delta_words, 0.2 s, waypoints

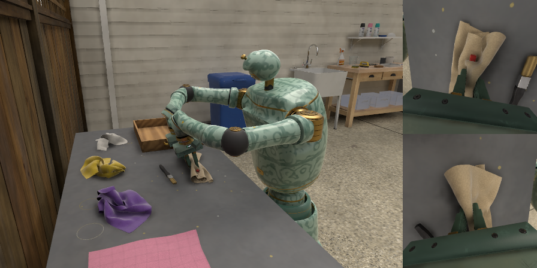R -76 526 1201, 24 97 7, 91 -25 32, 14. L -33 528 1088, 25 97 8, -91 26 -31, 17. Base. Camera 563, 0 33 94, 100 0 0

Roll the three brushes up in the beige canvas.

R left 1 down 5 tipnear 1 tipleft 1 close 3 L left 1 down 3 tipleft 2 close 4 B500500500
